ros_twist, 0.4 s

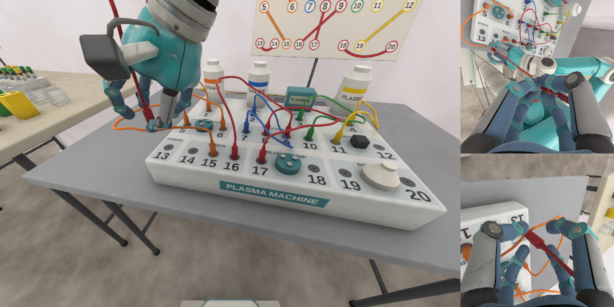R 376 124 944, 12 56 -82, 81 43 41, 34, tips 0 -23 123, 23 0 123, 0 24 124, -24 0 123. L 413 178 1277, 10 -60 -79, 80 -43 43, 6, tips 0 13 121, 3 0 123, 0 -7 123, -15 0 121. Base. Head 0 41. Camera 161 0 1051, 75 0 -66, 0 -100 0

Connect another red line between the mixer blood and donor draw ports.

right_twist: {linear: {x: 0.000, y: -0.005, z: -0.001}, angular: {x: 0.00, y: 0.00, z: 0.00}}
right_gripper: {position: 0.029}
right_thumb: {thumb_x: 0.000, thumb_y: 0.008, thumb_z: 0.003}
right_index: {index_x: -0.009, index_y: 0.000, index_z: -0.001}
right_middle: {middle_x: 0.000, middle_y: -0.010, middle_z: 0.000}
right_ring: {ring_x: 0.007, ring_y: 0.000, ring_z: 0.000}
left_twist: {linear: {x: 0.000, y: 0.000, z: 0.000}, angular: {x: 0.00, y: 0.00, z: 0.00}}
left_gripper: {position: 0.000}
left_thumb: {thumb_x: 0.000, thumb_y: 0.000, thumb_z: 0.000}
left_index: {index_x: 0.000, index_y: 0.000, index_z: 0.000}
left_middle: {middle_x: 0.000, middle_y: 0.000, middle_z: 0.000}
left_ring: {ring_x: 0.000, ring_y: 0.000, ring_z: 0.000}
cmd_vel: {linear: {x: 0.000, y: 0.000}, angular: {z: 0.000}}
head: {pan: 0.00, tilt: 0.00}
